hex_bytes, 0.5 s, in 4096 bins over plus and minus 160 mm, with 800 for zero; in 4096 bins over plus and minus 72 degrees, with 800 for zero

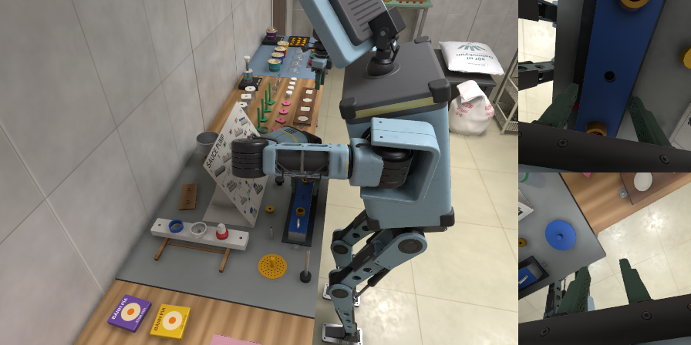R 235 632 1321, -1 100 1, 47 0 88, 40. L 142 852 911, 0 100 0, -98 0 22, 68. Base. Camera 916, -2 64 77, 100 3 0

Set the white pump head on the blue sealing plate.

800800800800800800A398ED8956A28017FE758580800800800
